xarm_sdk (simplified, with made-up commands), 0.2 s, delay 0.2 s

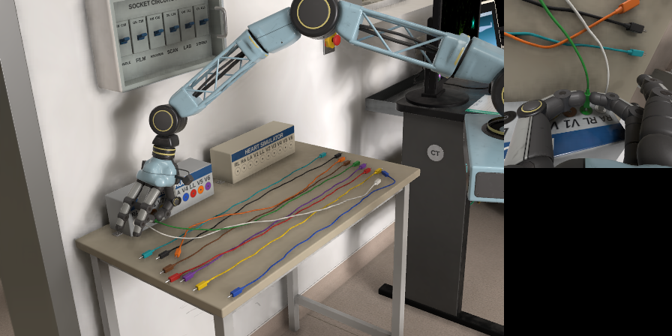R 959 121 37, 17 24 -96, 30 91 28, 4, tips 0 -16 158, 30 94 176, 0 12 160, -30 94 177. Base. Camera 260 1490 799, 27 -88 -38, -96 -27 -6
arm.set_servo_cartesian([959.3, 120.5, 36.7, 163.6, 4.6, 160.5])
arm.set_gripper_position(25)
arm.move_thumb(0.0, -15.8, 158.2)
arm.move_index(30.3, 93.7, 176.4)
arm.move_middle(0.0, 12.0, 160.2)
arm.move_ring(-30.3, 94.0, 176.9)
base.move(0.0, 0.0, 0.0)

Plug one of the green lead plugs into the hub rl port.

arm.set_servo_cartesian([967.2, 117.6, 36.3, 163.6, 4.6, 160.5])
arm.set_gripper_position(0)
arm.move_thumb(0.0, -3.6, 151.0)
arm.move_index(30.3, 93.8, 176.3)
arm.move_middle(0.0, -7.0, 148.1)
arm.move_ring(-30.3, 95.0, 175.9)
